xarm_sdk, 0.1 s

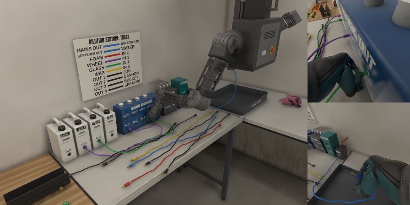R 320 -394 275, -23 41 -88, 97 10 -20, 1, tips 20 36 106, 19 59 107, 6 46 63, -10 44 56. L 498 366 35, 37 -32 -87, -1 -94 34, 1, tips 17 -35 105, 18 -57 108, 6 -45 63, -10 -43 56. Base. Camera -598 1339 789, 68 -62 -39, -68 -73 -3
right.set_servo_cartesian([320.1, -394.1, 274.6, -167.1, -24.8, 90.5])
right.set_gripper_position(12)
right.move_thumb(19.9, 36.1, 105.8)
right.move_index(18.7, 59.2, 107.5)
right.move_middle(6.4, 45.7, 62.6)
right.move_ring(-10.1, 43.5, 55.8)
left.set_servo_cartesian([497.7, 366.1, 35.4, 158.5, -20.7, 7.3])
left.set_gripper_position(6)
left.move_thumb(17.5, -35.4, 105.4)
left.move_index(18.4, -57.5, 108.1)
left.move_middle(6.4, -44.7, 62.7)
left.move_ring(-10.1, -43.0, 55.8)
base.move(0.0, 0.0, 0.0)

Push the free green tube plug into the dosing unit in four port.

right.set_servo_cartesian([323.5, -394.3, 275.5, -167.3, -24.8, 90.6])
right.set_gripper_position(0)
right.move_thumb(19.8, 45.0, 101.8)
right.move_index(19.9, 50.1, 102.7)
right.move_middle(6.4, 45.7, 62.7)
right.move_ring(-10.6, 43.5, 55.3)
left.set_servo_cartesian([513.4, 364.7, 42.5, 158.4, -21.6, 7.2])
left.set_gripper_position(0)
left.move_thumb(19.5, -53.4, 93.4)
left.move_index(22.5, -38.3, 94.0)
left.move_ring(-10.2, -42.9, 55.9)
